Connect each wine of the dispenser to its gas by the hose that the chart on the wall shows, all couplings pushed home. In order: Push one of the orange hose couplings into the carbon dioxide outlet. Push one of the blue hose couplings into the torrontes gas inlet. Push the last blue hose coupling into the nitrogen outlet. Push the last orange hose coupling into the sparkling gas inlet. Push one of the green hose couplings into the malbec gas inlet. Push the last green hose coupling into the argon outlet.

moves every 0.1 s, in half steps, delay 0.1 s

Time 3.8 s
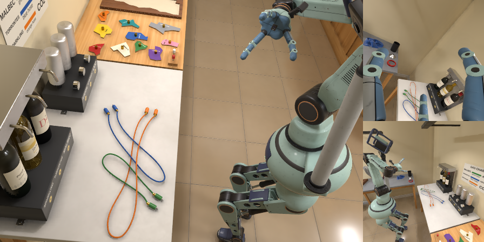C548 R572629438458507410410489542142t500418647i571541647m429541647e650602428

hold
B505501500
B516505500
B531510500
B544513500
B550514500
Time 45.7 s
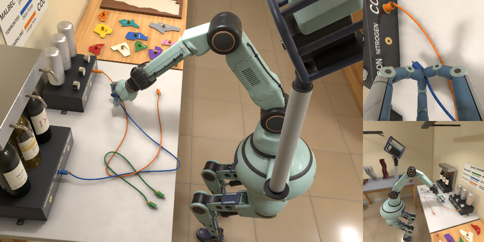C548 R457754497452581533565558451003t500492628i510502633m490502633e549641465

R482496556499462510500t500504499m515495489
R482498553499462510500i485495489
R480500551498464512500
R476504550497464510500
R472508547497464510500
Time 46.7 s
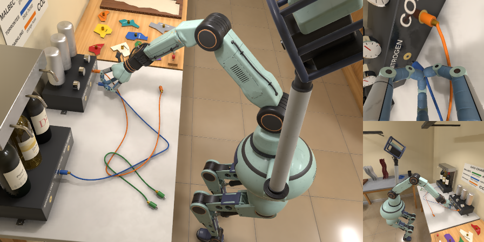C548 R440757516431572495572569489002t500493629i510502633m491502634e543656486

R493498499
hold
hold
R493500496499496494500
R487502497499494492500
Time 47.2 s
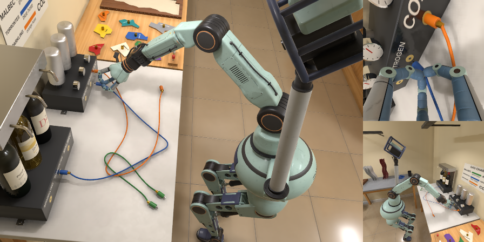C548 R439757516432573495573568490002t500492629i510502634m491502634e542657486

R487502500501498493500
R492500501
R493498499500500500500
R492500501
R493500502
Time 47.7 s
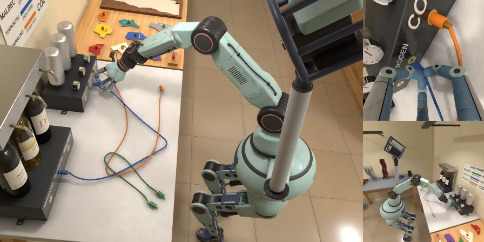C548 R437757515434575494575565491002t500492629i510502634m491502634e541658486

R494500501
R494500501
R492500501
hold
hold
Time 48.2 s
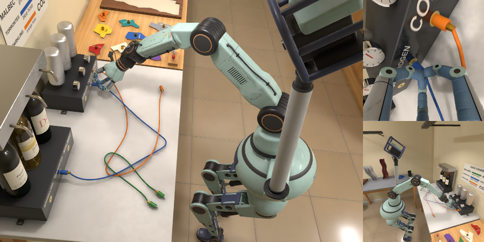C548 R435757516434575494575565491002t500493629i510503634m491503634e540660486

hold
R494502501
R492502501
R489502501
R487500500
R486500501
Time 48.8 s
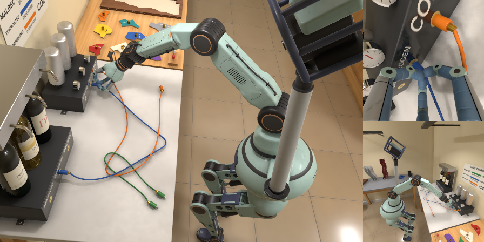C548 R435757516434575494575565491002t500493629i510503634m491503634e540660486

R483502502i485494489
R480502502
R479502500
R482504500
Rt500502499
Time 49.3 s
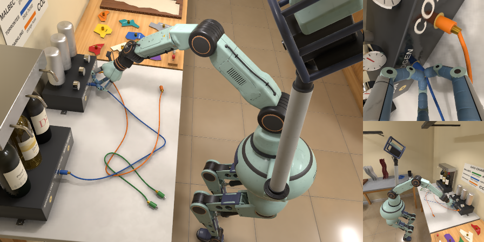C548 R433757516434575494575565491002t500494629i510504634m490504634e539662486

hold
hold
R489502501t500501500i487494491m514494491
R492502501t500495502i495498495m506498495
R494502501t500489503i504503498m497503498
R497502500t500487504i507505499m494505499
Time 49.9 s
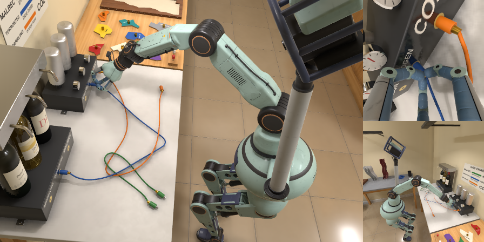C548 R433757516434575494575565491005t500491629i510505633m489505633e539661486

R500502500t500488504i508505499m493506499
R506502499i505504501m494505500
Rt500494502i502501500m495505500
Rt500495502
hold
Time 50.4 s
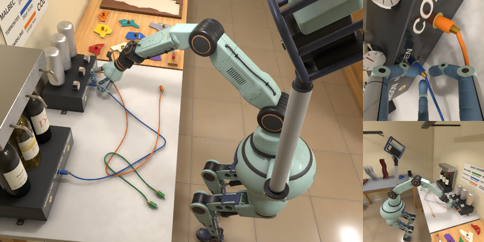C548 R434757516434575494575565491023t500481632i517510632m482510632e539661486

Rm500502500
R500498500m501501500
R510488498
R523476498m502500500
R538462498501504498500t500500501m502499500
R547456497501510498500t500503499m502498500
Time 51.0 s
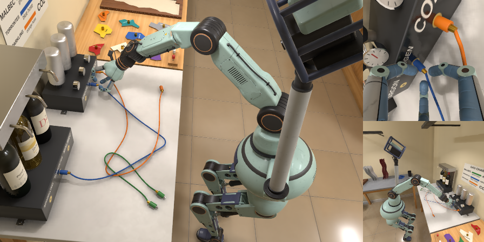C548 R437754516434575494575565491026t500478634i517509632m482512632e543655485

R548458496506522499500
R549466494508532499500
R552478494508536499500
R554488495507536498500
R555498497508536496500
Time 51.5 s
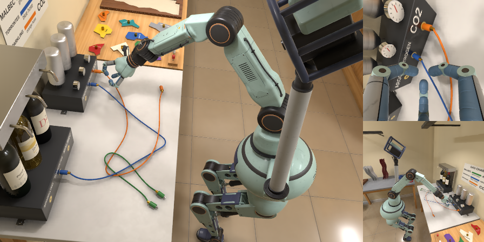C548 R449745515435575513571566478023t500481633i517509632m483510632e551643478

R555502497510538498500
R558506496510538498500
R559508498508538499500
R559508498507538498500
R559506498507538498500
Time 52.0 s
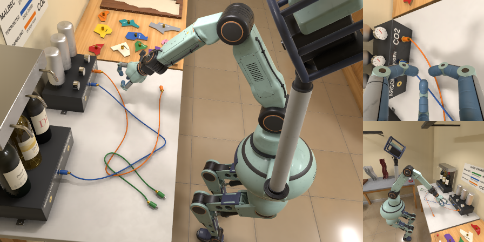C548 R466744515446573542560568458023t500481633i517509632m484510632e558635469

R562508497505538497500
R565506497504538498500
R569506498498538499500
R572508501494538498500
R577508502490538497500
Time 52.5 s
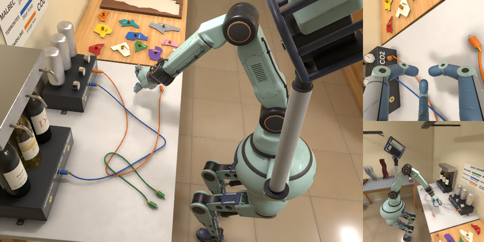C548 R485746515466573559543568440023t500481633i517509632m484510632e561632466

R580510501486536498500
R580518504483534499500
R573530509481530497500
R548542514484524497500
R521544518488516498500
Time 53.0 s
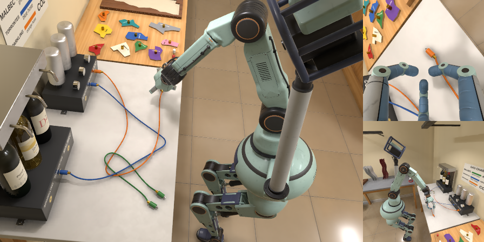C548 R506751517484582556522558422023t500481633i517509632m484510632e564630467

R507528511
R500510503
hold
R500500500
R500502503
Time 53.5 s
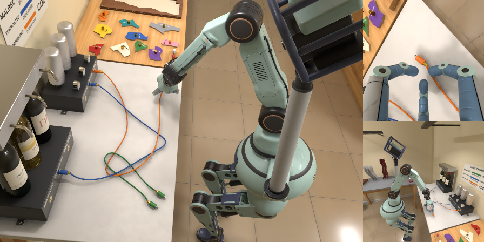C548 R507756519487584553519555419023t500481633i517509632m484510632e562632469

R498512512
R495522522
R494526529500498500500
R494526529
R496524517
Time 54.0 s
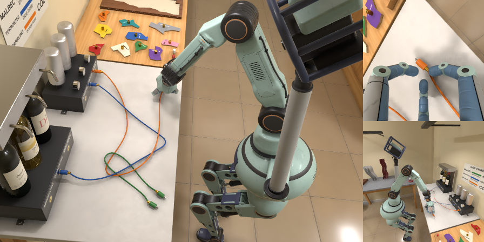C548 R506761524487584553520555419023t500481633i517509632m484510632e558635473

R499522507
R499518502
R499514502
R500508500
hold
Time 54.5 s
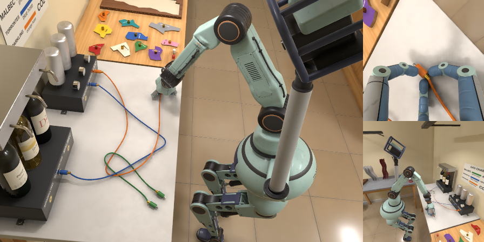C548 R506766526487584553520555419022t500481633i517509632m484509632e555638474

hold
Rt500499500i496499501m504498501
R499506502
Ri496498500
Ri495498500m505498500
Ri495498500m505498500
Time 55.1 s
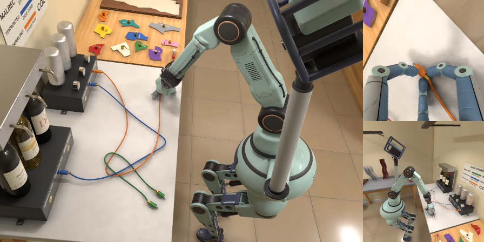C548 R506766525487584553520555419018t500480632i514507633m486507633e555638474

Ri498500500m502500500
R502502501t500504499i496499497m504499497
R502498501t500506498i495498496m505498496
R500494500
R501490498
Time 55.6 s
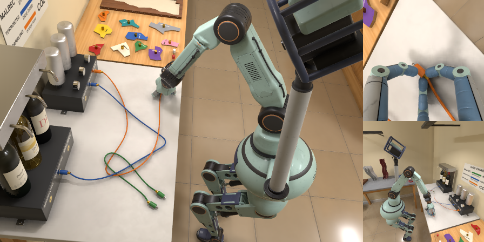C548 R506765526487584553520555419013t500482631i512506633m488506633e555638474

R500488497i494497496m506497496
R501486496t500502500m506498497
R502484494t500501500i495499498
R502480494t500501500
R501476493t500502500i494498498m506498497
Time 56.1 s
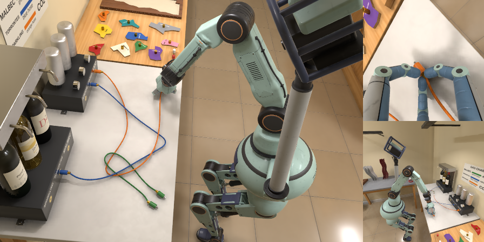C548 R506762525487584553520555419009t500485631i510504632m490504632e558635472

R502478491t500502499i493498497m507498496
R502486494t500503499i492497496m508497495
R501496498498500499500t500504499i492497495m509497495
Rt500504498i491497494m510497494
Rt500504498i490496493m511496493
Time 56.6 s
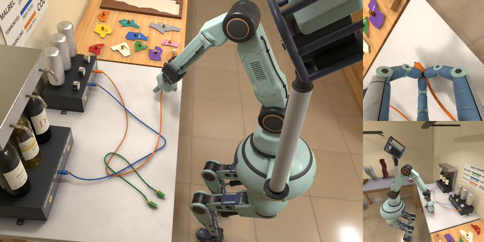C548 R507758523487584553520555419007t500487631i510504632m490504633e561633471

Rt500504498i489495493m512495492
R498498499t500505498i488495492
R494488495502498501500t500505498i487494491m513495491
R489476488t500506497i486494490m514494490
R476468475503494503500t500507497i485493489m515494489
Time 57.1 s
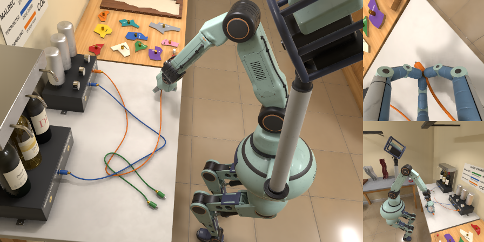C548 R506757523487584553520555419006t500488630i510504633m490504633e561633471

R462466461506488505500i486495490
R448470446507482504500t500503499m514495490
R436474433507478504500i486496491m514495491
R430484428507478504500i487496491
R428492424509476502500m513496491
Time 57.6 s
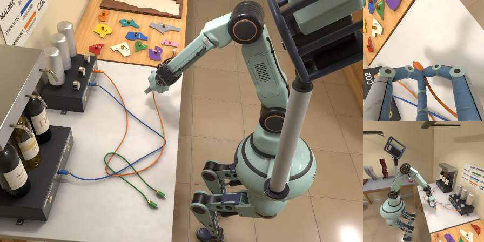C548 R492748509476580555530560426003t500491629i510502633m490502634e562631463

R426496423509476502500t500502499i487496491
R425498422510478503500m514496491
R426500420510478503500
R429502420507478504500t500503499i486496490m514496490
R437502416507476504500i486495490m514495490
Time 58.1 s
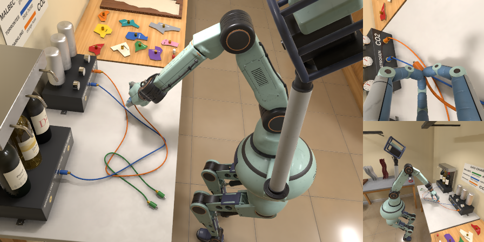C548 R474747489464574556542567439003t500491629i510502634m491502634e555635457

R441502409507476504500t500504499i485495490
R449500408506476505500
R456500403506476505500m515495489
R466500401506476502500
R472502396504474501500
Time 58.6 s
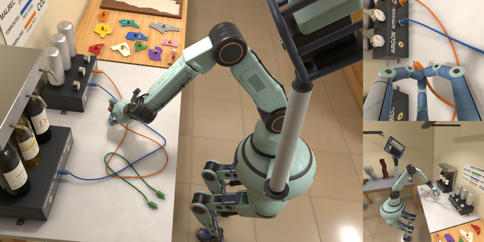C548 R457747461448569551553572455003t500492630i510502634m490502634e547641445

R479502397503472503500
R487502398502472501500
R491500396500474500500
R493500393500474500500
R493502393500472500500
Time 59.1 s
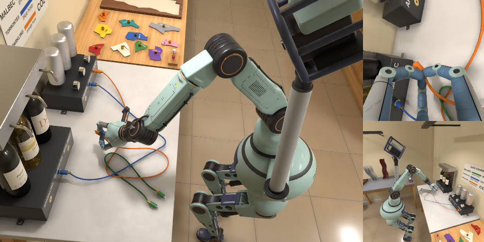C548 R453748434438567540561574470003t500492630i510502634m490502634e547643437

R494502396500472500500
R492500397499474502500
R494502396497476500500
R493502393497474500500
R492502397496474502500
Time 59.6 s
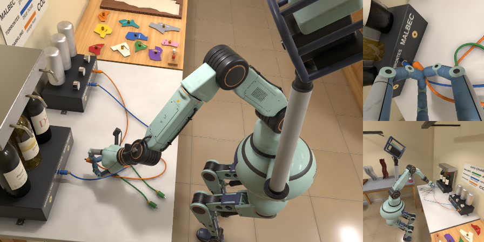C548 R451748404430567523566574486003t500492630i510502634m490502634e547646427

R490502393495476503500
R485506399495478503500
R465522424495484503500
R445536454496492505500
R439538480
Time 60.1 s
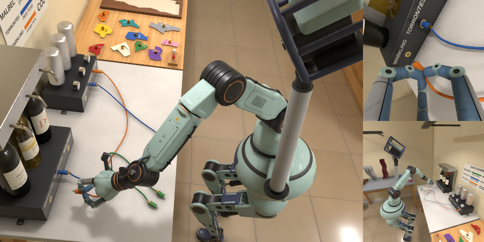C548 R445752376425566505566575497003t500492630i510502634m490502634e542657416

R444530498497500503500
R456516505
R471506504
R485502503
hold
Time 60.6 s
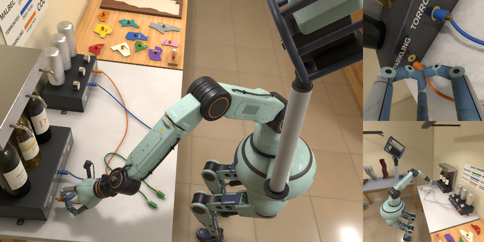C548 R433757374424565504565576497003t500492630i510502634m490502634e537665415

hold
hold
R493500499500502497500
R488502495500504497500
R490504497
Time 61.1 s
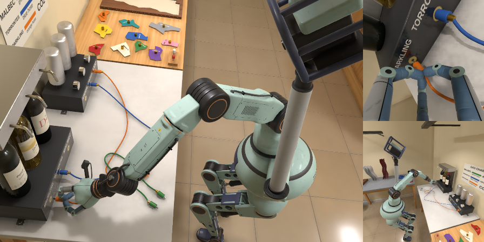C548 R432757374425566505566575496003t500492630i510502634m490502634e537666415

R491502498
R492500501
R493500502
R494500501
R493498499
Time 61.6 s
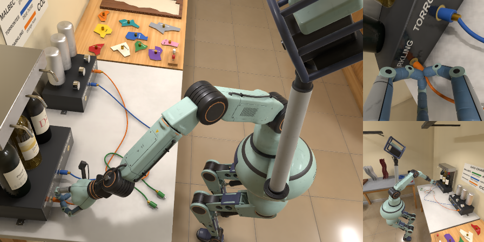C548 R430758374425566505566575495003t500492630i510502634m490502634e536668414

hold
R496500502
hold
hold
R493500502
R490498502
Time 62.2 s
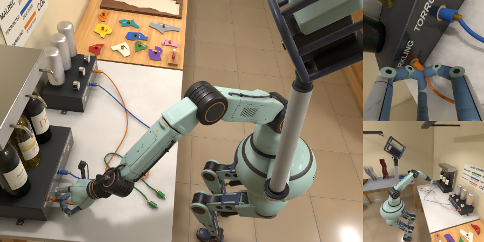C548 R429758374425566505566575495003t500492630i510503634m490503634e535668414

R490498502
R487500503
R486500501
R483500502
R479500503
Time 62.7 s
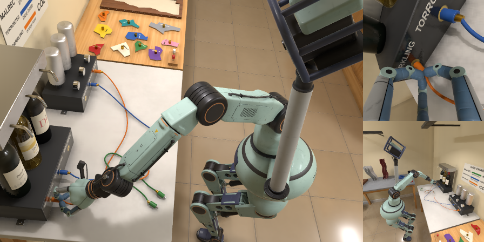C548 R429757374425566505566575495002t500493629i510504634m490503634e535669414

R478502505
hold
R485500503500500500500
hold
hold
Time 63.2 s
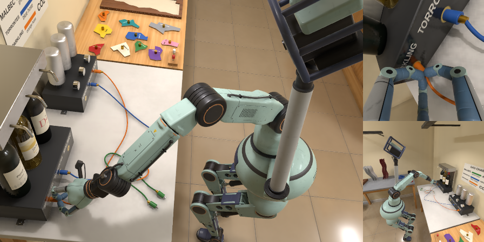C548 R427757374425566505566575496003t500493629i510504634m491504634e535670414

R487500503m515493490
R492500501t500499500i489496492m510496492
R494500501t500492503i499501497m500501497
R496498502t500488504i505505499m494505499
R500498500t500489503i507506499m493506499
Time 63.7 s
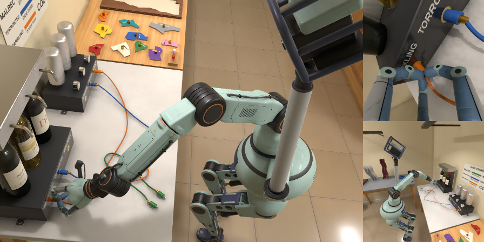C548 R427757374425566505566575496006t500490630i511505633m490505633e535670414

R504500498t500491503i507505500m493506500
Rt500497500i504502500m496503500
R502500501i501501500m499500500
hold
Ri499500500
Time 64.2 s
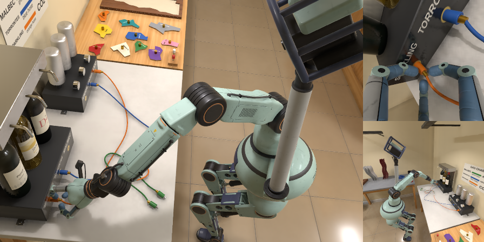C548 R427757374425566505566575495023t500480632i517510632m483510632e535669414

R503498500
R511488499
R523476498
R535466498500504500500
R541460498500508500500
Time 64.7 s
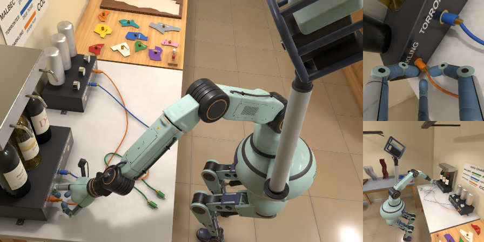C548 R431753374425566505566575495022t500480632i516510632m484509632e537666415

R537464497500520503500
R532472496498532506500
R529480496496536507500
R531484497496536507500
R530492502495536506500
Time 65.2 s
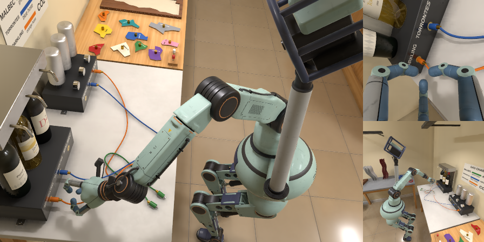C548 R442745374426562524558578476022t500480632i516510632m484509632e543660410

R529496503495538506500
R527498502495538506500
R524498502494536508500
R524500502491536508500
R524500502491534508500
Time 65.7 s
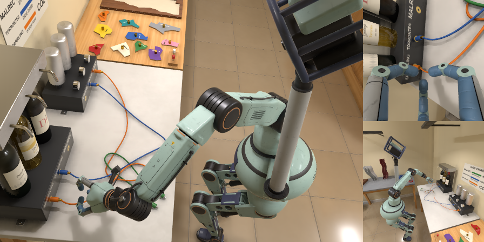C548 R448744375433560543542579455022t500480632i516510632m484509632e544664404

R522502502491534508500
R522500502488534508500
R520502504488534508500
R519500505488534508500
R520502504486534507500
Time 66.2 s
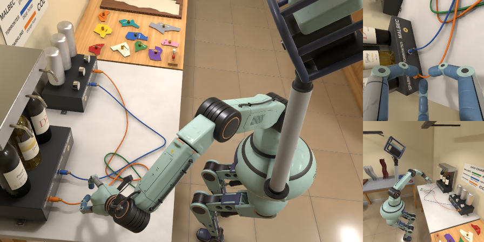C548 R455744376445561556519575437022t500480632i516510632m484509632e544669400

R519502503486534507500
R517502504485534508500
R517502504485532508500
R519500505485532506500
R519500505483534504500
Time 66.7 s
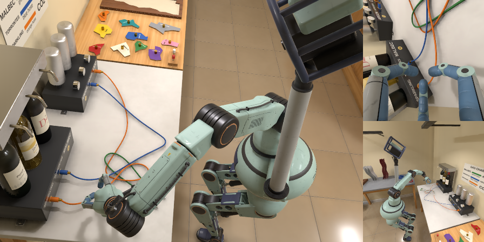C548 R461745378461567563488564424022t500480632i516510632m484509632e543674397

R519502505483534504500
R517502504483532504500
R517500504483532504500
R519500505485532503500
R519500505485534503500
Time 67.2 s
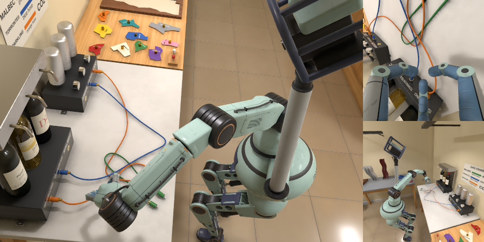C548 R466745379476575562464552423022t500480632i516510632m484509632e542675398

R518502507483534502500
R516502506483532502500
R518500507483532502500
R519500505484532500500
R518500507483534499500
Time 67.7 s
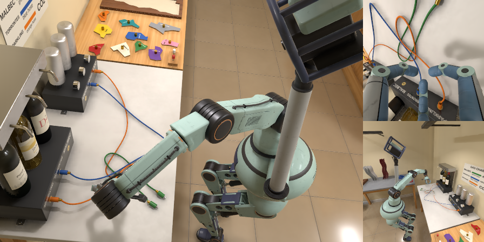C548 R472746380495584553437539432022t500480632i516510632m484509632e540673402

R518502507484534497500
R518500507484534497500
R519500505484534497500
R519502505484534497500
R518502507485534496500
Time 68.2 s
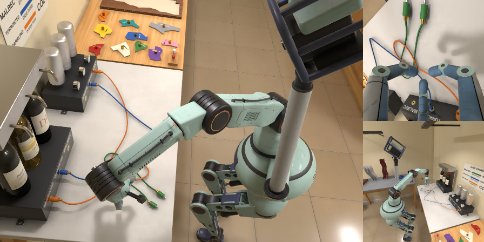C548 R477746381510591541420532449022t500480632i516510632m484509632e538670407

R519500508487534494500
R518502507487534494500
R518502507487534494500
R519502505487534494500
R519502508488536493500
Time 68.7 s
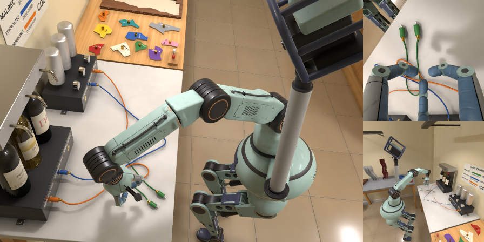C548 R483747383527594521408531475022t500480632i516510632m484509632e537664416

R518504507489536491500
R517506504489534491500
R517506504489534491500
R518506507491534489500
R518508507492534491500
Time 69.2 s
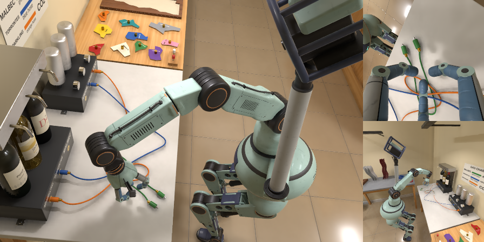C548 R488748384537593503407537501022t500480632i516510632m484509632e537661421

R517510504493536489500
R519512503492536488500
R516514503493534489500
R516516503495534488500
R514518502496534486500
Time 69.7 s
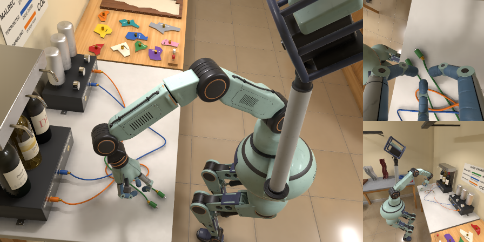C548 R493751384545587482418549531022t500480632i516510632m484509632e536658429

R511524499496528489500
R511526499496522492500
R507518498498512496500
hold
hold
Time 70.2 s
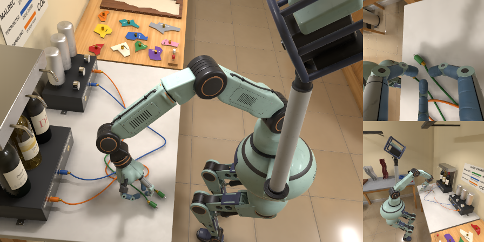C548 R496756383547584472428554542022t500480632i516510632m484509632e535659431

hold
R512512492
R524524484500502500500
R529528480
R527526483
R516524490
